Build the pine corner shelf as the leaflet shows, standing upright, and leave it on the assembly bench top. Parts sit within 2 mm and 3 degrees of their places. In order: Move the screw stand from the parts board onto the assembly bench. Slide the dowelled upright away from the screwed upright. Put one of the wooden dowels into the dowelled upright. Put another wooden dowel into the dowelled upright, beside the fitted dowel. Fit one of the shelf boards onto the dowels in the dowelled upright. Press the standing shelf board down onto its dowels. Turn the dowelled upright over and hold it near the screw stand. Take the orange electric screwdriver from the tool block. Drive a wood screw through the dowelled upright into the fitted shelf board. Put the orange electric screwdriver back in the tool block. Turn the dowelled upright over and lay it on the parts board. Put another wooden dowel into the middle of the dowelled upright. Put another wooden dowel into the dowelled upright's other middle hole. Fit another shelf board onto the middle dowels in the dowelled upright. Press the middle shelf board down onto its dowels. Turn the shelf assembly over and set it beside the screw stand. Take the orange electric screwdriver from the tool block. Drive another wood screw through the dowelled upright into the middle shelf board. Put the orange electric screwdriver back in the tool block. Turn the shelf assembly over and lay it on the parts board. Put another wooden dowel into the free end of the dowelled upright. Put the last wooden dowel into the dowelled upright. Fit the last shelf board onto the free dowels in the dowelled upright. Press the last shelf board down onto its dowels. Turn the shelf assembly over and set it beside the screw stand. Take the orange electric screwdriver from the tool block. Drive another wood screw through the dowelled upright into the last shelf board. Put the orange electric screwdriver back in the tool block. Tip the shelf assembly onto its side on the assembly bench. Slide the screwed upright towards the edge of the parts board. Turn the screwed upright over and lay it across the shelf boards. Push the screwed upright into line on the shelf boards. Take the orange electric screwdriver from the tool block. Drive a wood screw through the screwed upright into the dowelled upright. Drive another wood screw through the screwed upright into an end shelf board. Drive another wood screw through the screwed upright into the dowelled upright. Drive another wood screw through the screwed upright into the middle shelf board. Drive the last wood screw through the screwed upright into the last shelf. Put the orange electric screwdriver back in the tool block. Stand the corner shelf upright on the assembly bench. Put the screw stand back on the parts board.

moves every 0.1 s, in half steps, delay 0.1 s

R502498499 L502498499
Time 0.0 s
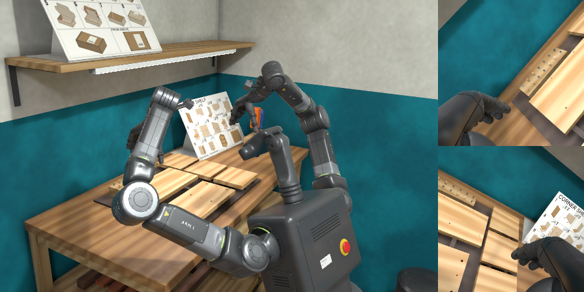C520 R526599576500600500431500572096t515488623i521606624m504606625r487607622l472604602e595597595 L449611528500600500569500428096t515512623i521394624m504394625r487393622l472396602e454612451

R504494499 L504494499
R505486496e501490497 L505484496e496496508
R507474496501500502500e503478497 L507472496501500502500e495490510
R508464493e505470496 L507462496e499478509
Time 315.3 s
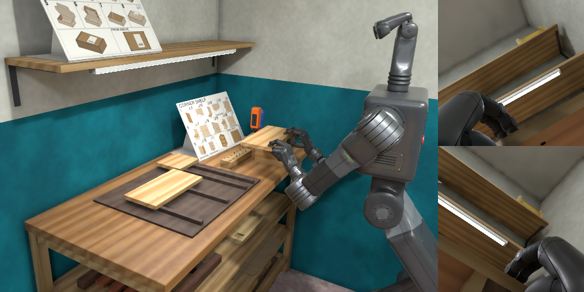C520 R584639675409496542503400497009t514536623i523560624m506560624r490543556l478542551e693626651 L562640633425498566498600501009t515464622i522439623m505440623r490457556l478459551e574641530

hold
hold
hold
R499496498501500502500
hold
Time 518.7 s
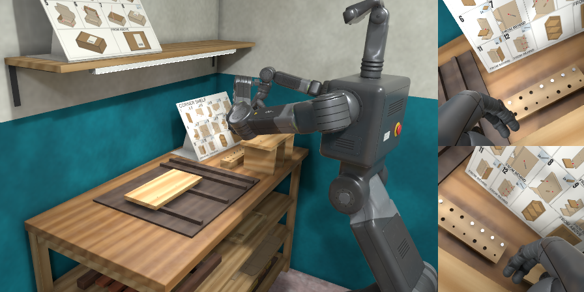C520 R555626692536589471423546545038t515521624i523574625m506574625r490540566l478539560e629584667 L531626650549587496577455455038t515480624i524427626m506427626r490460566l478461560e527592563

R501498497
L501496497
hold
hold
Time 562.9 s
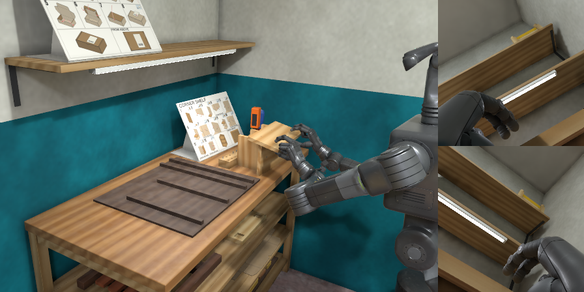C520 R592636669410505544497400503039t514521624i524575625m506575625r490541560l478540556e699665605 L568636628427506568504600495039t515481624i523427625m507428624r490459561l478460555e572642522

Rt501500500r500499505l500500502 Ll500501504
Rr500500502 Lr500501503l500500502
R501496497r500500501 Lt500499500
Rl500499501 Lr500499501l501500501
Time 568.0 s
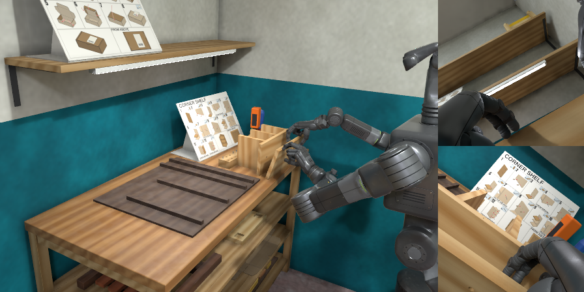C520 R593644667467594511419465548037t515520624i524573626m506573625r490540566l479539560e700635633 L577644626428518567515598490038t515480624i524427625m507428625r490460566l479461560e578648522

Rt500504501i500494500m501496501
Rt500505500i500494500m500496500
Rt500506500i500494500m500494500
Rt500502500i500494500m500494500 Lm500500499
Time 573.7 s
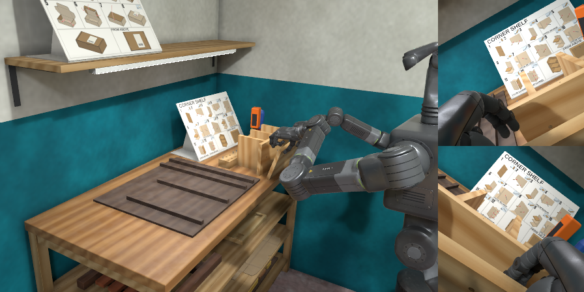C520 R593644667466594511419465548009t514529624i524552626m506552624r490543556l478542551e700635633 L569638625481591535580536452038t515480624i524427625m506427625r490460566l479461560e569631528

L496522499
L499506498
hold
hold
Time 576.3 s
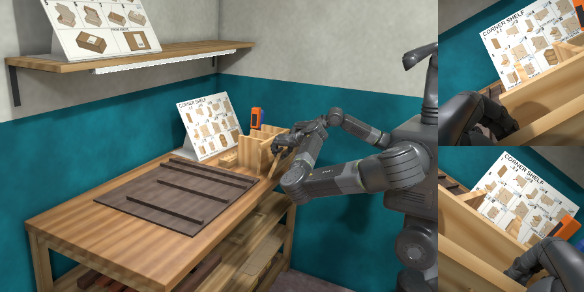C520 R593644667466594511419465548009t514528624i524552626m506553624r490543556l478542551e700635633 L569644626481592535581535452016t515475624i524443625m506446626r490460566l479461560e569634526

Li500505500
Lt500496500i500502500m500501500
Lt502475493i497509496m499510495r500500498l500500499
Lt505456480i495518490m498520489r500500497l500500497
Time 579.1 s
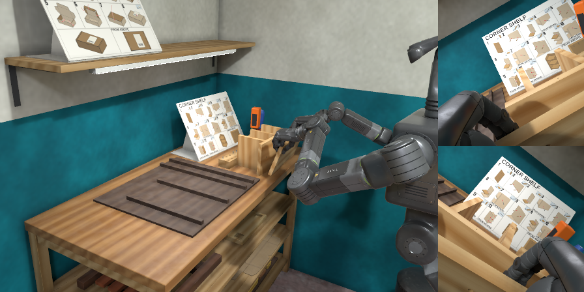C520 R593636667466594511419465548009t514528624i524552626m506552624r490543556l478542551e699630632 L570637625481592535581535452009t515471624i523446625m506447625r490458556l478458551e575634526

R499448498e496456493 L499450498e532470502
R499456498e497460492 L499458498e527468499
R499458498e497460492 L499458498e525468500
R499454498e497460492 L501456496e525468500
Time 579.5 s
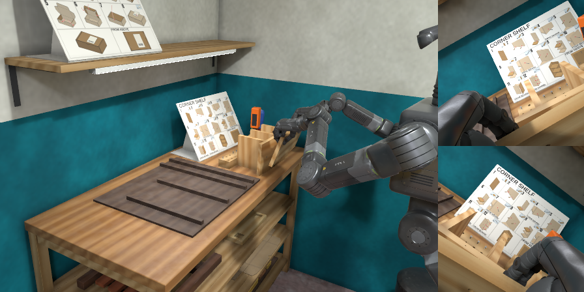C520 R593626667467594511419465548009t514528624i524552626m506552624r490543556l478542551e698621630 L570627625482592535581534452009t515471624i523446625m506447625r490458556l478458551e582628527

R501458496e497460492 L501458496e525468500
R501456496e498458494 L501458496e526466502
R501458497e498460494 L501458497e526466502
R499454498e496460495 L499456498e528466503
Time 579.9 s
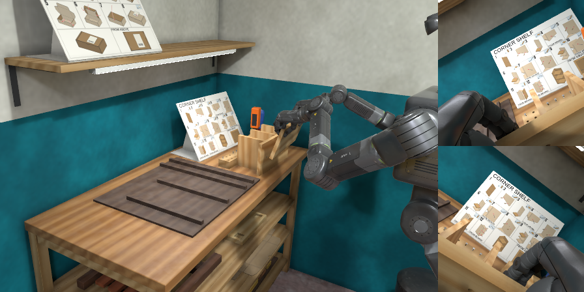C520 R593618667467594511419465548009t514528624i524552626m506552624r490543556l478542551e698613629 L570618625481592535581534452009t515471624i523446625m506447625r490458556l478458551e588621527

R499454498e496460495 L499456498e531468504
R501464496e497464492 L501466496e535472503
R501478496e499476492 L501478496e535484503
Re498492494 Le528496503
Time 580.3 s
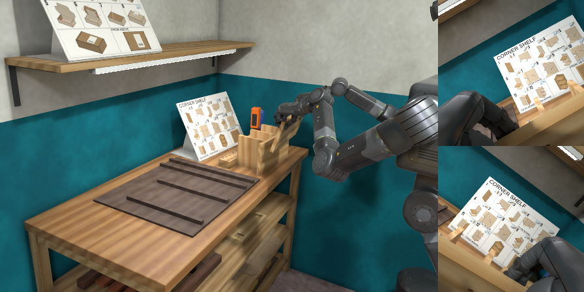C520 R593610667467594511419465548009t514528624i524552626m506552624r490543556l478542551e697605628 L570611625482592535581534452009t515471624i523446625m506447625r490458556l478458551e594615527

hold
hold
hold
hold
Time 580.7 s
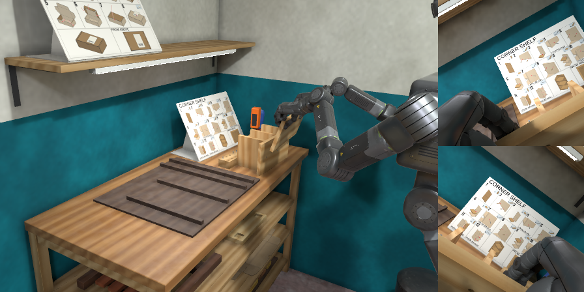C520 R593610667467594511419466548009t514528624i524552626m506552624r490543556l478542551e697604627 L569611625481592535581535452009t515471624i523446625m506447625r490458556l478458551e598614527

R514496487495502491500t511553467i491468480m497473480 L514498487495502491500e492494503
R530498477490504482500 L528500478490502482500e482488504
R542500469485504475500 L536498471485502475500e474480505
R549500464482504472500 L541498467482504472500e470476504
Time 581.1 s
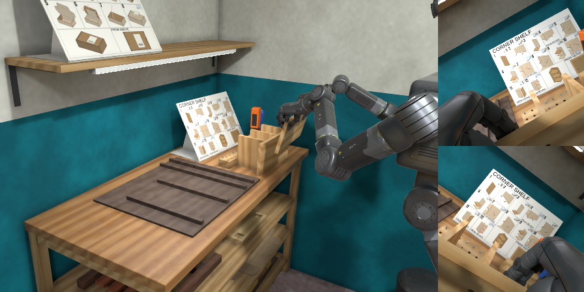C520 R597611665474596507418474551009t514528624i524552626m506552624r490543556l478542551e698603628 L573611623489595531583526450009t515471624i523446625m506447625r490458556l478458551e596614527

R550502462481504470500 L545502465481506469500e470474504
R550504462481504470500 L545504465481504469500e472476503
R550504462481504469500 L545504465481504469500e472474503
R550504462481504469500 L546504467481504469500e474476505
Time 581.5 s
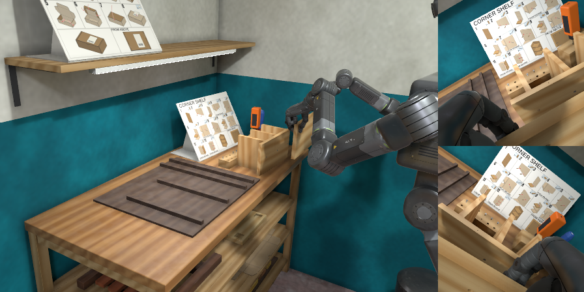C520 R609613657495600494416499555009t514528624i524552626m506552624r490543556l478542551e700599630 L584613616511598517584500446009t515471624i523446625m506447625r490458556l478458551e590609527

R550504462481504469500 L545502465481504469500t507448467i493527484m497528480r500499500e475476502
R550504462481504469500 L545504465481504470500e479480501
R551504464481504470500 L546504467481506470500e485484501
R549504464481504470500e505482509 L542506469481506470500e490490501
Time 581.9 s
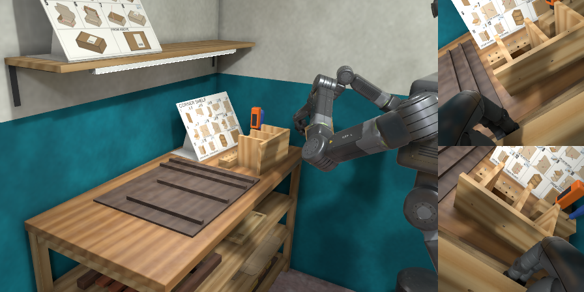C520 R620614649517597481420525555009t514528624i524552626m506552624r490543556l478542551e700596631 L594614608532595504580475445009t515471624i524447625m506447625r490457556l478458551e585605527

R542504469483502474500e510474511 L537506472485504474500e490490501
R531502474487502479500e513472513 L528504478487502481500e489490499
R516500484e507482508 L516500486492502490500e494492500
hold
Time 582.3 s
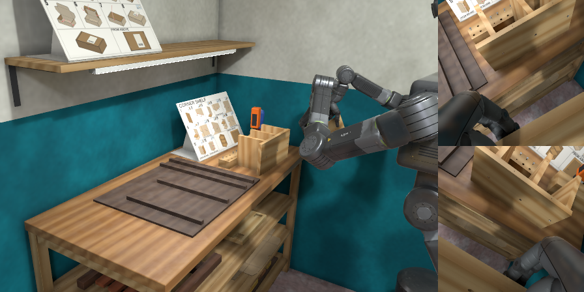C520 R629615643531590470427543553009t514528624i524552626m506552624r490543556l478542551e702591633 L602616603547588493573457448009t515471624i524447625m506447625r490457556l478458551e582603527

R501496496499500498500
hold
hold
hold
B506500500
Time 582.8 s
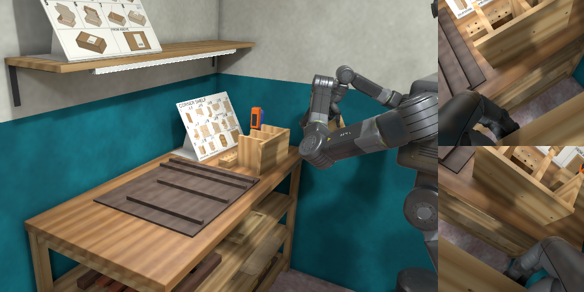C520 R629615643532590470427544553009t514528624i524552626m506552624r490543556l478542551e703591633 L602616603548588492573456447009t515471624i524447625m506447625r490457556l478458551e582603527

B515500500
B526501500
B536502501
B545502501
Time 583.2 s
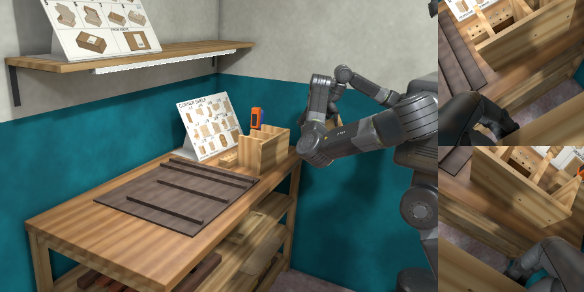C520 R626615646532590470427543553009t514528624i524552626m506552624r490543556l478542551e698591637 L599615606547588493573457447009t515471624i524447625m506447625r490457556l478458551e577603530

Rt512553468 B551502502
B555502501
B557502501
B557502501
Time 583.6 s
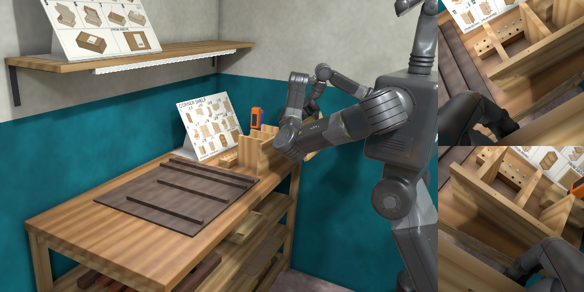C520 R607616659532590470427544552009t515528624i524552626m506552624r490543556l478542551e681591650 L580616619548588493573456448009t515471624i524447625m506447625r490457556l478458551e561603543

B554502502
B549501501
B541501501
R504494494 B532501501
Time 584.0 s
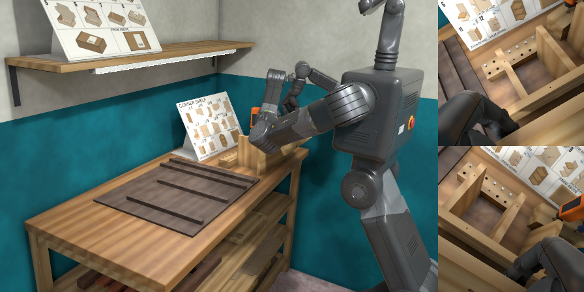C520 R588616674533590470427544552009t515528624i524552626m506552624r490543556l478542551e663591664 L562616634548588493573456448009t515471624i524447625m506447625r490457556l478458551e543603557

L506494494502500499500 B522501501
B511501500
hold
hold
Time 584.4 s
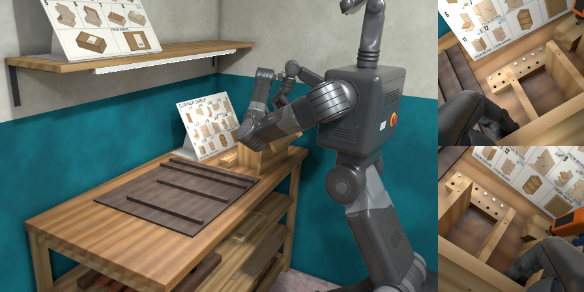C520 R580616680533590470427544552009t515528624i524552626m506552624r490543556l478542551e655591671 L554616640548587493573456448009t515471624i524447625m506447625r490457556l478458551e535603563

hold
hold
hold
hold
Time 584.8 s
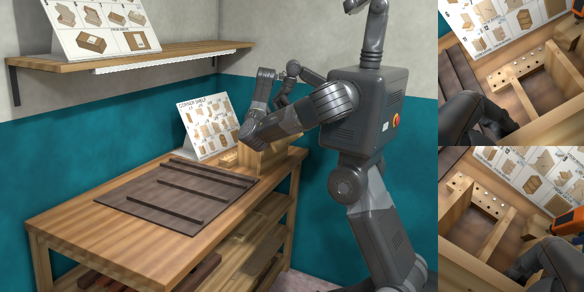C520 R581615679532590470427544552009t515528624i524552626m506552624r490543556l478542551e655591671 L554615639548588494573456448009t515471624i524447625m506447625r490457556l478458551e535603563

hold
hold
hold
hold
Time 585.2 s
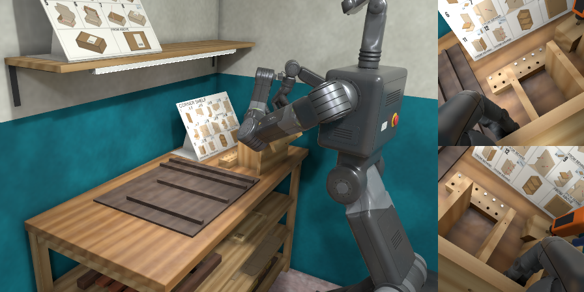C520 R580615680533590470427544552009t515528624i524552626m506552624r490543556l478542551e654591671 L554616640548588493573456448009t515471624i524447625m506447625r490457556l478458551e534603563

R486498507497500497500e482490504 L486500507497500497500e489482506
R472502518493500492500e463480509 L472502518493500492500e480464509
R462504526492502488500e448480507 L462502526492502488500e477454514
R462508526491502486500e437484502 L462504526490502484500e482452515
